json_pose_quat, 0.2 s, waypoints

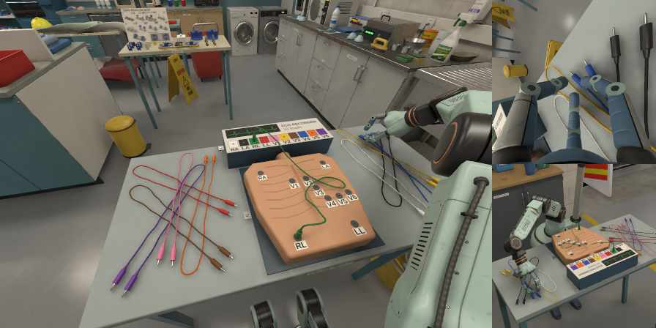R 562 -433 40, 61 13 -78, -76 -16 -63, 23, tips 0 -19 147, 17 10 147, -17 10 146. Base. Head -13 46. Camera 80 192 484, 68 -16 -72, -22 -97 0
{"arm": {"position": [0.562, -0.433, 0.040], "rotation": [0.260, -0.732, 0.594, -0.207], "gripper": 0.023, "thumb": [0.000, -0.019, 0.147], "index": [0.017, 0.010, 0.147], "middle": [-0.017, 0.010, 0.146]}, "base": [0.000, 0.000, 0.000], "head": [-0.225, 0.799]}

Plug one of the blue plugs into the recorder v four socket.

{"arm": {"position": [0.577, -0.430, 0.025], "rotation": [0.236, -0.735, 0.606, -0.193], "index": [0.017, 0.011, 0.147], "middle": [-0.017, 0.010, 0.147]}, "head": [-0.223, 0.799]}
